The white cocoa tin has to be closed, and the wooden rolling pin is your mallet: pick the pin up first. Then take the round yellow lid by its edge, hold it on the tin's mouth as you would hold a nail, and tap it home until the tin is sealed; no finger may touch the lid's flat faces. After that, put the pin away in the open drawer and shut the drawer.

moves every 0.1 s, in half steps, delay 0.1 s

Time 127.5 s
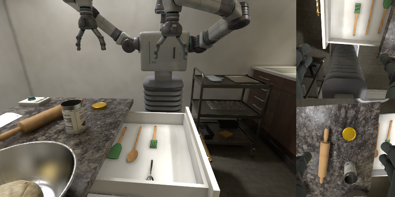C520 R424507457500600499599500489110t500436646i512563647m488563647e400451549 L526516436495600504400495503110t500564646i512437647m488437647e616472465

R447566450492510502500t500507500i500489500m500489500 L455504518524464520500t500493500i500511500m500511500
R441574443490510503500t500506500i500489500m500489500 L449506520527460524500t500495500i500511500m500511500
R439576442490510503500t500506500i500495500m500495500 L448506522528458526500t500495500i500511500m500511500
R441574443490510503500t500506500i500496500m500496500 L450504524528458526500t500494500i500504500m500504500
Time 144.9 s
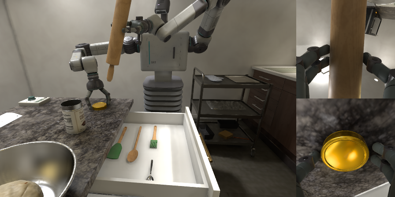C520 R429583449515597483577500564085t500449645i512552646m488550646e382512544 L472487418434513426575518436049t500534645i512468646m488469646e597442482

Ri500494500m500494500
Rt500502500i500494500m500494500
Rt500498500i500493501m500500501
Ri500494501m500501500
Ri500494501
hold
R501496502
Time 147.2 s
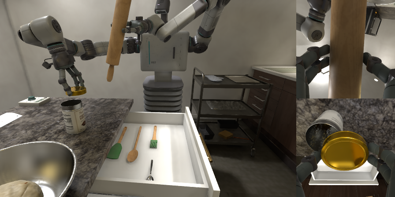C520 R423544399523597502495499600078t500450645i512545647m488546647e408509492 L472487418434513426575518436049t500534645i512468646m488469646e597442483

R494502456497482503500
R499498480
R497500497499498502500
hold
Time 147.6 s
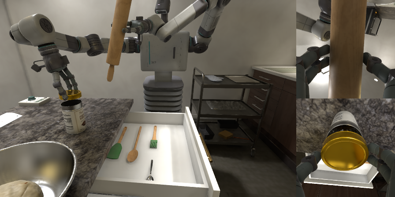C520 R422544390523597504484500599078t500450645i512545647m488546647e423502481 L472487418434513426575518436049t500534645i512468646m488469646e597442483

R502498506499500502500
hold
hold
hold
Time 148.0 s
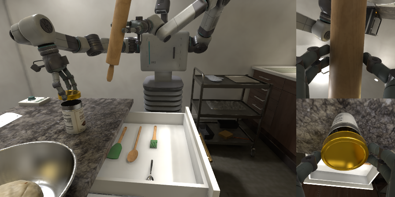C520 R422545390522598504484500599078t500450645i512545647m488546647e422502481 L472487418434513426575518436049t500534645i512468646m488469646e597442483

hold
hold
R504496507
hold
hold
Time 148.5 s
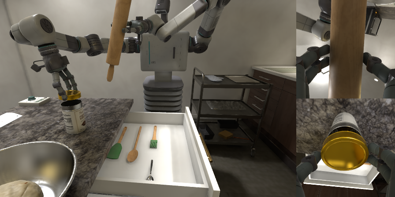C520 R422545390522598504484500599078t500450645i512545647m488546647e422502481 L472487418434513426575518436049t500534645i512468646m488469646e597442483

hold
R503500505
R503504505
R503508503
R503508503
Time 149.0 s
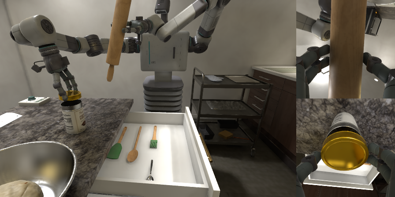C520 R422546390522598504484500599078t500450645i512545647m488546647e421503481 L472487418434513426575518436049t500534645i512468646m488469646e597442483

R503508503
R503508505
R503508505
R503508505
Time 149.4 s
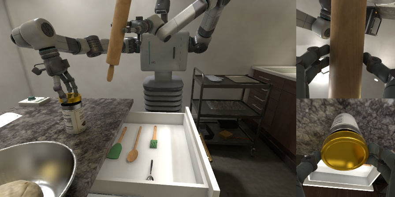C520 R422548390522598504484500599078t500450645i512545647m488546647e421504482 L472487418434513426575518436049t500534645i512468646m488469646e597442483

R503508503
R503508503
R503508505
R503508505
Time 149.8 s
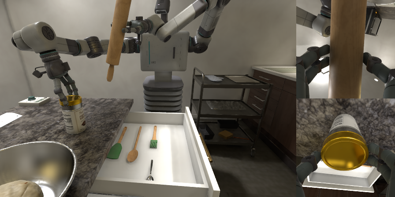C520 R422551390522598504484500599078t500450645i512545647m488546646e421505482 L472487418434513426575518436049t500534645i512468646m488469646e597442483

R503508505
R503506505
R503508505
R503508505
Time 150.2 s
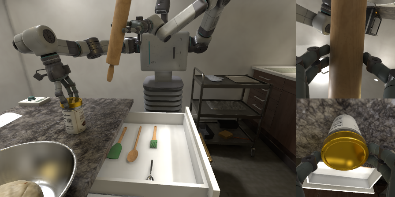C520 R422553390522598503484500599078t500450645i512545647m488546647e421507482 L472487418434513426575518436049t500534645i512468646m488469646e597442483

R503504505
R503502505
hold
hold
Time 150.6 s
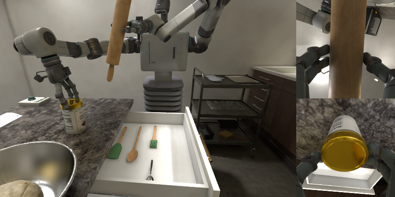C520 R422554390522598503484500599078t500450645i512545647m488546646e421507482 L472487418434513426575518436049t500534645i512468646m488469646e597442483

hold
hold
hold
hold
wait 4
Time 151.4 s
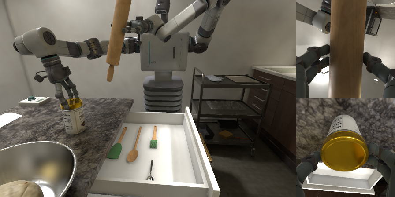C520 R422554390522598503484500599078t500450645i512545647m488546646e421507482 L472487418434513426575518436049t500535645i512468646m488469646e597442483

hold
hold
hold
hold
hold
hold
hold
hold
hold
hold
hold
hold
hold
hold
hold
hold
hold
hold
hold
hold
hold
hold
Lt500471492m500522494
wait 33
R503500505 L489498491
R503502505 L474502472
L451508449
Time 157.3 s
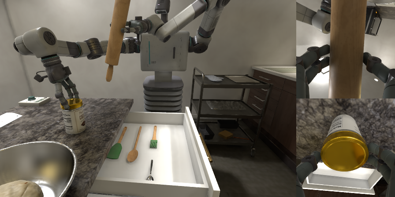C520 R422554390522598503484500599078t500450645i512545647m488546646e421507482 L469487415434513426575518436049t500535645i512468646m488469646e594444481

R503504503 L434510433500500500500e429542467
L424514425e417550469
L426516433500500500500
L433524450
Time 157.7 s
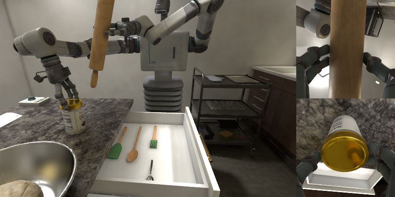C520 R422555390522598503484500599078t500450645i512545647m488546646e421507482 L454491400434514426575518436049t500535645i512468646m488469646e579453475

L444528470e446572467
L459524486e466570468
L476518494e480560472
L490506501e490536484
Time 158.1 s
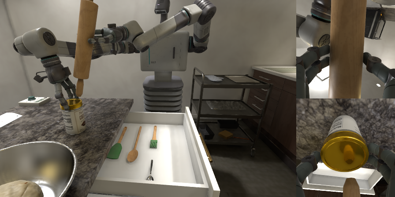C520 R422555390522598503484500599078t500450645i512545647m488546646e421507482 L444497395434514426575518436049t500535645i512468646m488469646e572465469

hold
hold
R504502507
hold
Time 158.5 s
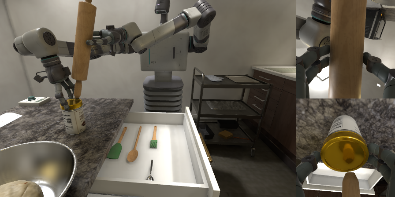C520 R422555390522598503484500599078t500450645i512545647m488545646e421507482 L444498396434514426575518436049t500535645i512468646m488469646e571467468

hold
L502500501
L501504502
L501506502
L501504502
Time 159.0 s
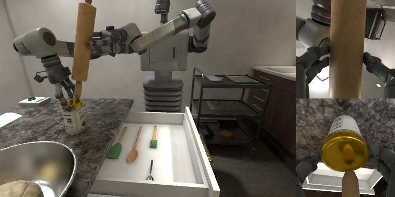C520 R422555390522598503484500599078t500450645i512545647m488545646e421507482 L443499395434514426575518436049t500535645i512468646m488469646e571468468

L501506502
L499508504
L499508504
R503496505 L503494503
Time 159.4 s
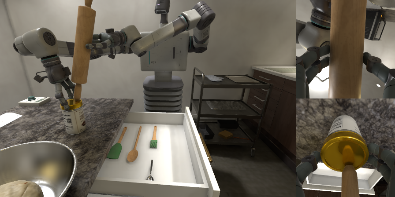C520 R422555390522598503484500599078t500450645i512545647m488545646e421507482 L443501395434513426575518437049t500535645i512468646m488469646e570469467

hold
hold
hold
hold
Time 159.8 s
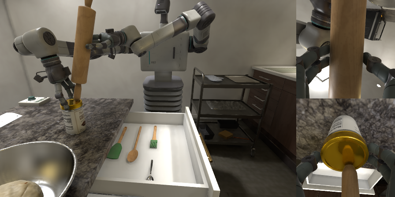C520 R422554390522598503484500599078t500449645i512545647m488545647e421507482 L443501395434514426575518436049t500535645i512468646m488469646e571469467

hold
hold
R503500505t500515499i500488499m500490499 L509468504
Rt500525497i500481498m500483498 L513452503
Rt500532495i500476497m500478497 L504490501
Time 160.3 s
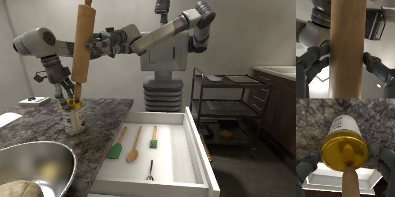C520 R422555390522598503484500599077t500450645i512544646m488545646e421507482 L444496395434514426575518436049t500535645i512468646m488469646e572466468

R506500507t500533495i500476497 L488554501e476544488
Rt500534495i500474496m500476497 L485558500
R503500503 L494516500
L508480508
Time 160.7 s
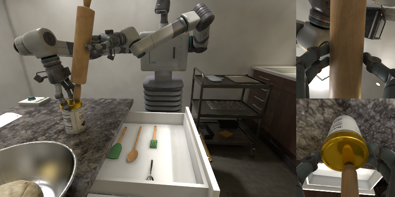C520 R422555390521598503484500599077t500450645i512544646m488545646e421507482 L442501394434512425575518437049t500535645i512468646m488469646e569471467

L517450508
L507482502
L492540500500500500500e479534491
L486558504
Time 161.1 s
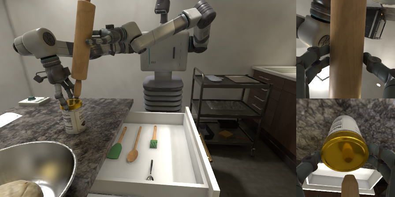C520 R422555390521598503484500599077t500450645i512544646m488545646e421507482 L443501395434514426575518436049t500535645i512468646m488469646e570470467

L497516503
L508480508t500470490
L517444508
L518438505
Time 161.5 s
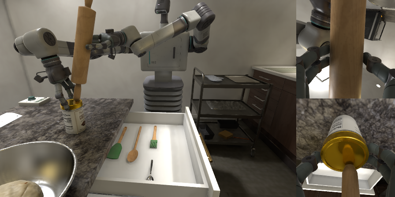C520 R422555390522598503484500599076t500451645i512544646m488545646e421507481 L443500395434514426575518436049t500535645i512468646m488469646e570470467

L514458505
Le493496504
hold
hold
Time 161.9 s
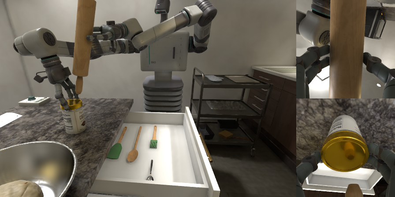C520 R422555390522598504484500599076t500451645i512544646m488545646e421507482 L445494395434514426575518436049t500535645i512468646m488469646e573465469

R503496505
hold
hold
hold
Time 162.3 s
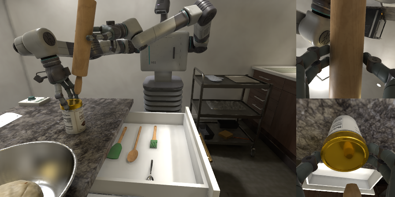C520 R422555390522598504484500599076t500451645i512544646m488545646e421507482 L445494395434514426575518436049t500535645i512468646m488469646e572464469

hold
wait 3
Rt500532495i500475497m500477497 L505494503
Rt500516499i500488499m500489499 L516484504
Rt500499500i500500501m500500501 L529470507
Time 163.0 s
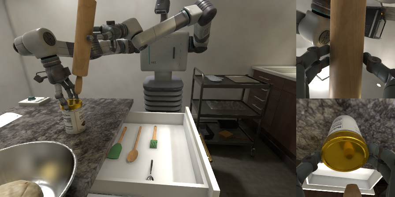C520 R422555390522598504484500599077t500450645i512544646m488545646e421507482 L445493395434514426575518436049t500534645i512468646m488469646e573464469

R505496505i500501500m500501500 L550452509497506495500
R505494505t500499500i500501500m500501500 L565444511492512488500
Rt500499500i500502500m500502500 L581448507488520478500
R505488505t500497500i500503500m500503500 L587464508483528469500
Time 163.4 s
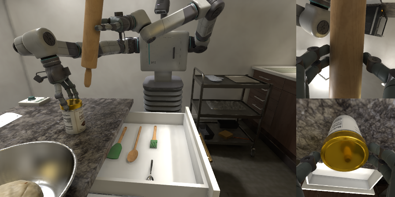C520 R422555390522598504484500599082t500448645i512547647m488547646e421507482 L457484397430517431571509430049t500534645i512468646m488469646e587455472

R508474506498498501500t500493500i500510500m500508500 L590480505480532464500
R515458508498492501500t500494500i500508500 L590490505480534464500
R533450516498482501500t500498500 L592492504479536462500
R556450524496470499500t500510500i500497500m500496500 L592496504479536462500
